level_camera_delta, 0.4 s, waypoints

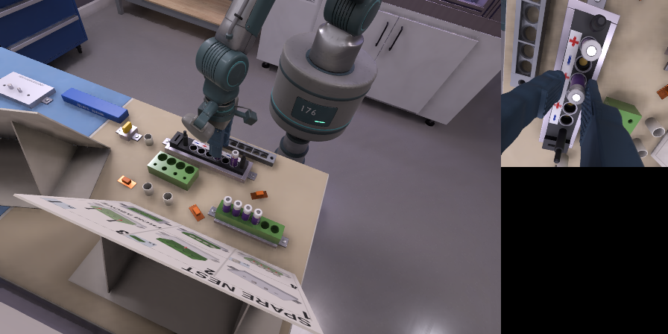R -11 540 457, 0 100 -1, -36 -1 -93, 25. Base. Camera 605, 11 79 61, 99 -14 0

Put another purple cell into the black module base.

R500490499500500500507 B500500500
